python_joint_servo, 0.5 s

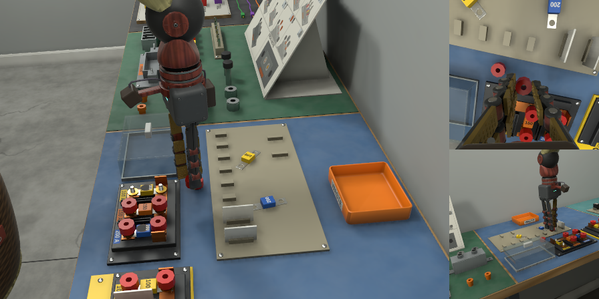R joints -15 14 40 96 0 30 -13, 521 130 75, 0 0 -100, 47 -88 0, 23. Torso joints 306. Camera 696 -511 583, -15 81 -57, 99 15 -4
arm.servo_j([-0.257, 0.247, 0.692, 1.678, 0.004, 0.518, -0.234])
arm.gripper.move(0.023)
torso.move(0.306)

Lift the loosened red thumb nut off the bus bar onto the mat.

arm.servo_j([-0.253, 0.307, 0.715, 1.644, 0.002, 0.466, -0.007])
arm.gripper.move(0.019)
